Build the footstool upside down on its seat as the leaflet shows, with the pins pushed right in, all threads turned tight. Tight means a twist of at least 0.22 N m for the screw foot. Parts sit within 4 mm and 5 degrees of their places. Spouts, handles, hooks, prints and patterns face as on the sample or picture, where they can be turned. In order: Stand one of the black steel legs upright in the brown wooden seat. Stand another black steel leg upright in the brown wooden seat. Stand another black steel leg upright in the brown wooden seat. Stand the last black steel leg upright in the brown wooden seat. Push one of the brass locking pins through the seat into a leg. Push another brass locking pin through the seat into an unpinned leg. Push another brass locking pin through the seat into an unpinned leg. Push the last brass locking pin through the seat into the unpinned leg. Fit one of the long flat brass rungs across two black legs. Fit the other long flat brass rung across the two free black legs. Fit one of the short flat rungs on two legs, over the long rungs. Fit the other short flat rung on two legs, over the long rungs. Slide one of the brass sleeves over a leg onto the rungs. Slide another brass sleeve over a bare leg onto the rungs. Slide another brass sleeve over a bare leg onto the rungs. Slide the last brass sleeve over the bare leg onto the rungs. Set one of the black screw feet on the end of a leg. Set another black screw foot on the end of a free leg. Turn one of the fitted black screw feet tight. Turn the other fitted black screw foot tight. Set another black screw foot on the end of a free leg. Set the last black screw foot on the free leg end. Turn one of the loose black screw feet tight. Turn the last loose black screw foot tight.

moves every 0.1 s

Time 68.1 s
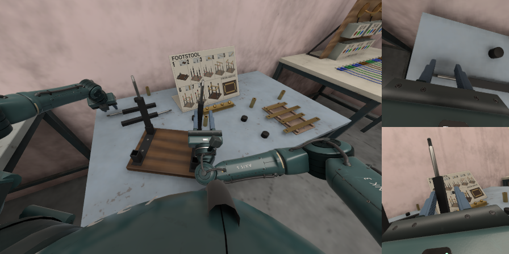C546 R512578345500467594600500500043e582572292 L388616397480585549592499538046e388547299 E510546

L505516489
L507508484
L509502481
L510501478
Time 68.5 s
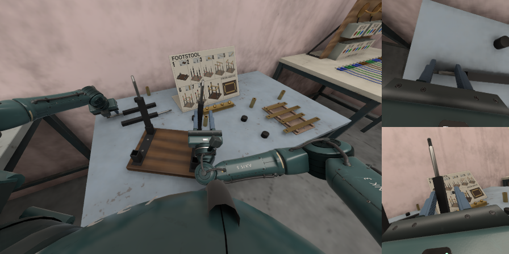C546 R512578345500467594600500500043e582572292 L391619390481585550592499538046e384548295 E510546

L511501478
L512501479
L513501481
L512502483
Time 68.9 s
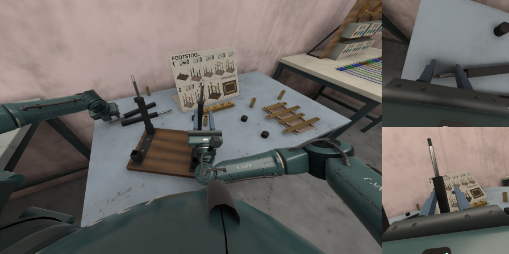C546 R512578345500467594600500500043e582572292 L395619382480585550592499538046e380547289 E510546

L510501487
L505500493
hold
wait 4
L501501501
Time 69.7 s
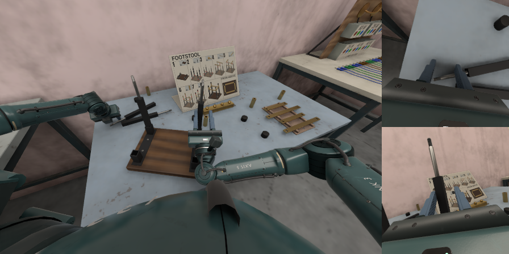C546 R512578345500467594600500500043e582572292 L398619379480585549592499538046e379546288 E510546

hold
hold
hold
R500500502499503500500
R499498503499505499500
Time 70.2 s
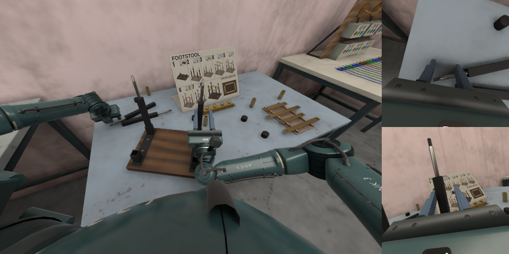C546 R512578345500467594600500500043e582572292 L398620379481585549592499538046e379547288 E510546

R496494504500507499500
R494491504500508499500e485508501
R495492503499507500500e487510499
R497494502499506500500e490508499
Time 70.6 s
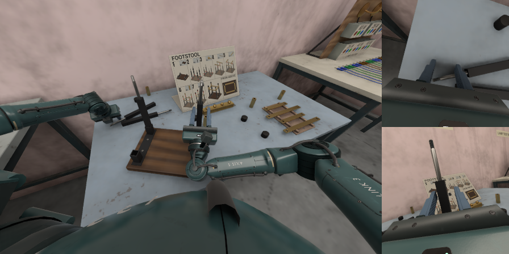C546 R510575347511468594599499489042e577574292 L398620379481585549592499538046e379546288 E510546

R498497502e494505499
hold
R500500500
R500500499500500500460
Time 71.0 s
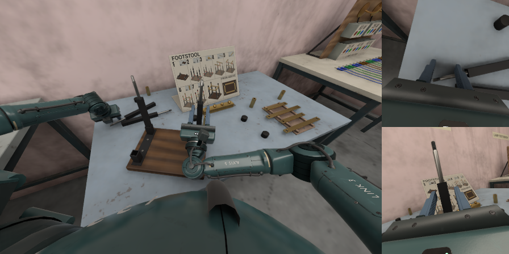C546 R510574348513468594599499486042e575576292 L398620379480585549592499538046e379546288 E510546

R500500500500500500460
R500500500500500500461
hold
hold
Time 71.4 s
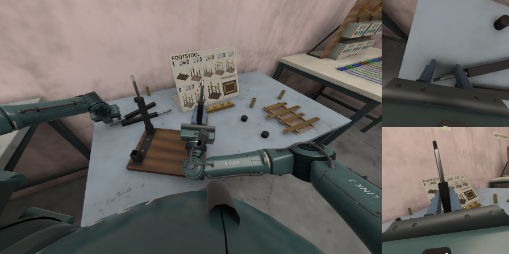C546 R510574347513468594599499486020e575576292 L398620379480585549592499538046e379547288 E510546

hold
R499500500
R495500501500499500500
R490500502
R485500503501497501500
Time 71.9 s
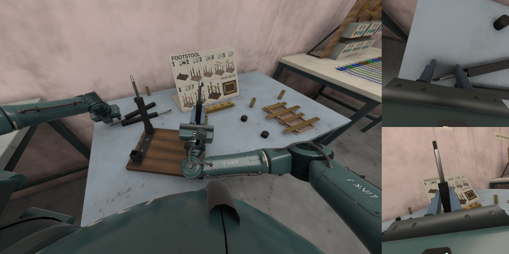C546 R508574348513468594599497486019e574576292 L398619379480585549592499538046e379547288 E510546

R481500504
R480500504500497502500
R480500503500497502500e485499503
R479500503500496502500e485498504
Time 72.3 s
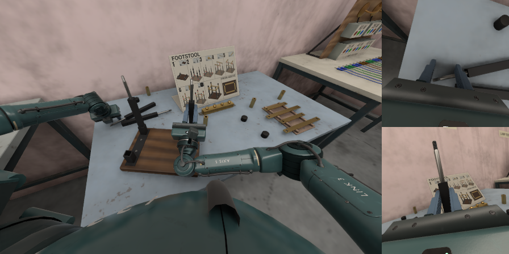C546 R501574350509467594599498490019e569576293 L398620379480585549592499538046e379547288 E510546

R479500503500496502500
R480500503500496502500
R480500503
R480500503500497502500
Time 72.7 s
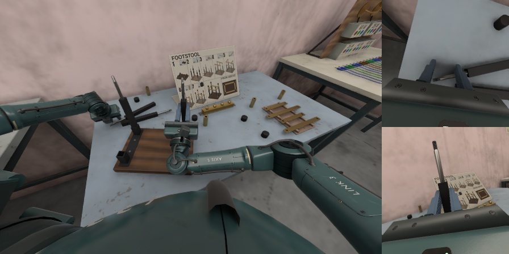C546 R494574351506468594600498493019e563576294 L398619379480585549593499538046e379546288 E510546

R480500503500496501500
R482500503
R485500502500497502525
R490500501
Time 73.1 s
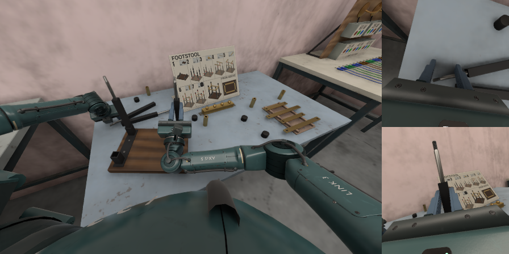C546 R487574353502467595600499498025e559576294 L398619379480585549592499538046e379546288 E510546

hold
hold
hold
hold
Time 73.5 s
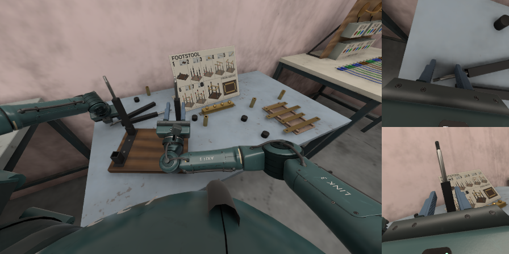C546 R487574353502468595600500498044e558576294 L398619379480585549592499538046e379546288 E510546

hold
hold
hold
hold
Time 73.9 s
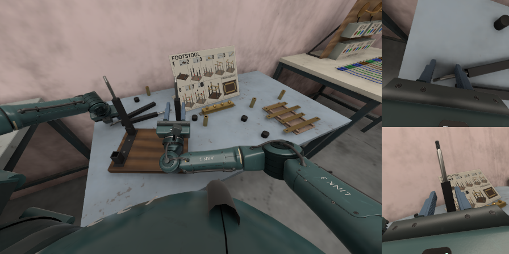C546 R487574353502468595600500498044e558576294 L398619379480585549592499538046e379546288 E510546

hold
hold
hold
hold
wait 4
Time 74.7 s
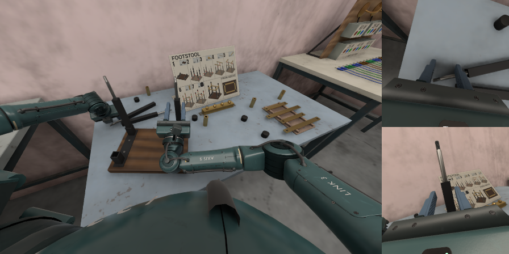C546 R487574353502468595600500498044e558576294 L398619379480585549592499538046e379546288 E510546

R500492500e501493503 L499493501
R501482500e503488506 L499484504500499500500
R502468499e505485507 L499472510499495496500
R503461494e507484507 L500466517498490491500
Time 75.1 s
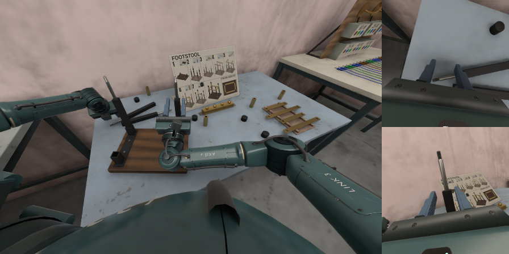C546 R487567353502468595600500498044e559573296 L398614381481585548591498540046e379545288 E510546

R502465474e504488505 L500468525497481484500
R504477456e504504498 L502476529496473479500
R521489457e520522488 L505484528496469477500
R542495470e539524483 L508489524496468477500
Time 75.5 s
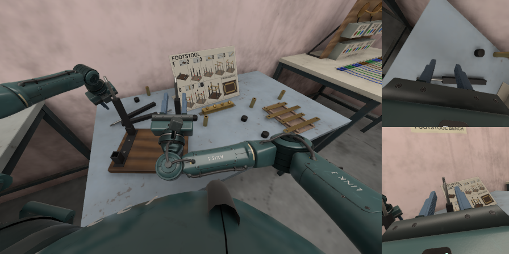C546 R488557340501468595600499498044e564573295 L398604390489591540574481565046e387543298 E510546

R555499481 L511493520496467477500
R554500487 L513496516496467478500
R543500492501500501500 L516501512496467478500
R528500495e528495491 L519504508496467478500e515502512
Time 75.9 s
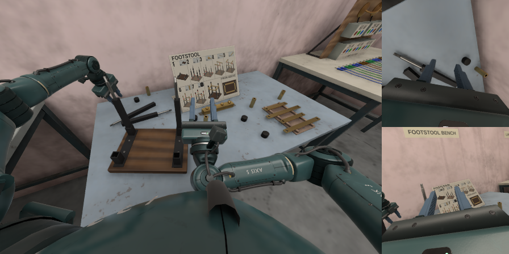C546 R511556332501467595600500499044e584576289 L404601399505595531521469593046e396545307 E510546

R513501498 L522507505496467478500
L524508503496467478500
L527512499496467477500
R500500500 L528514496496468477500
